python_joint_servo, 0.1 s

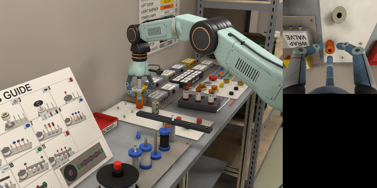R joints 19 50 44 4 77 -81, 614 -217 58, 0 1 -100, 48 88 1, 41, tips 0 -29 146, 25 15 147, -25 14 147. Torso joints 212. Base. Camera -57 858 543, 49 -80 -35, -85 -52 0
arm.servo_j([0.339, 0.872, 0.765, 0.066, 1.344, -1.417])
arm.gripper.move(0.041)
arm.move_thumb(0.000, -0.029, 0.146)
arm.move_index(0.025, 0.015, 0.147)
arm.move_middle(-0.025, 0.014, 0.147)
torso.move(0.212)
base.move(0.000, 0.000, 0.000)

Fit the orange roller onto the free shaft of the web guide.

arm.servo_j([0.338, 0.878, 0.783, 0.067, 1.318, -1.417])
arm.move_index(0.025, 0.014, 0.147)
